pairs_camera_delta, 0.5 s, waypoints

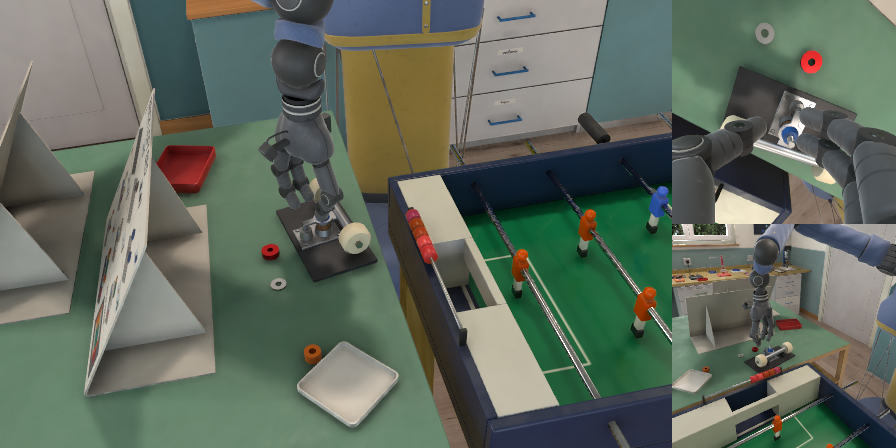R -44 -38 1165, 4 75 66, -64 -48 59, 32, tips 0 -30 177, 15 25 178, -15 25 178. Base. Camera 1576, -6 -77 -64

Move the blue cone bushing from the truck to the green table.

position x=+17 y=-21 z=+15 rotation rx=+0.4 ry=+6.3 rz=+5.1 grip=-7 thumb thumb_x=+0 thumb_y=+4 thumb_z=+1 index index_x=+0 index_y=-1 index_z=+0 middle middle_x=+0 middle_y=-1 middle_z=+0 | base forward=+0 left=+0 turn_left=+0.0
